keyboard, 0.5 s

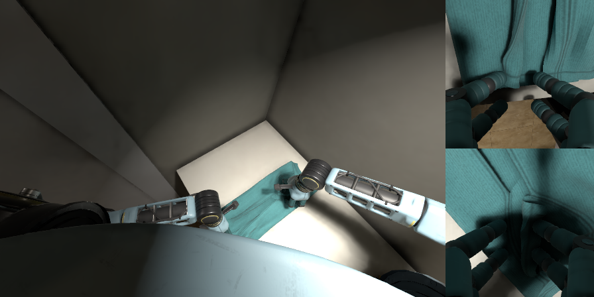R 264 689 182, 0 100 0, -5 0 100, 27, tips 19 -22 131, 19 22 131, -19 22 131, -19 -22 131. L -14 690 58, 11 98 -17, 55 -21 -81, 27, tips 18 22 131, 19 -22 131, -19 -22 131, -19 21 131. Base. Camera 717, 0 87 50, 100 0 0

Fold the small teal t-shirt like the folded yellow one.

R> s11 L> d6 r1 s9
